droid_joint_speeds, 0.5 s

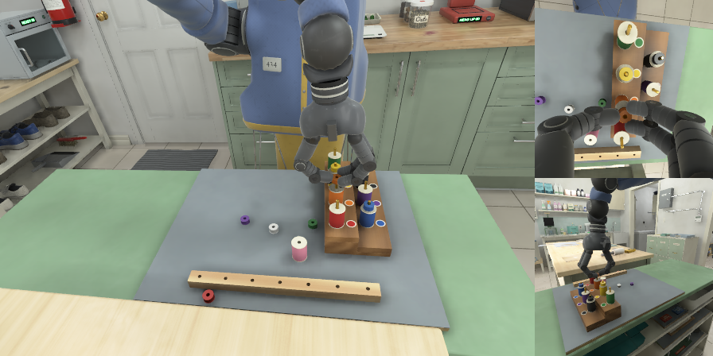R joints 124 4 -105 108 -61 28 98, 590 217 122, -2 10 -99, -17 98 10, 7, tips 0 -17 158, 15 13 160, -15 12 160. Torso joints 482. Camera 1080 272 509, -73 -30 -61, -32 94 -9

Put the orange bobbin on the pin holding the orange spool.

[-0.03, -0.01, -0.04, 0.01, 0.04, -0.04, 0.01, 1.00, 0.000, 0.000, 0.000, 0.000, 0.000, 0.000, 0.000, 0.000, 0.000, 0.002]
